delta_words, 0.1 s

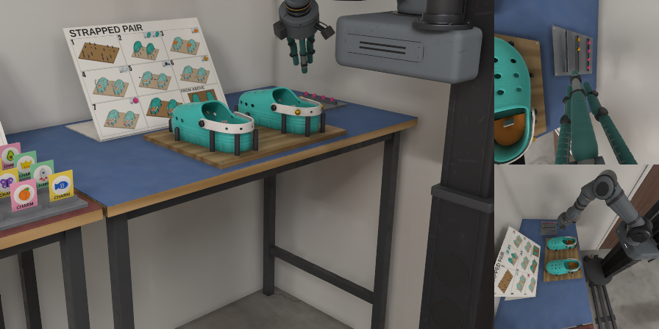R 155 291 1736, 14 79 60, -7 -60 80, 29. Base. Camera 449, 0 32 95, 100 0 0

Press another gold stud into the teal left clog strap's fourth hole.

R right 9 up 3 away 42 cw 4 tipleft 13
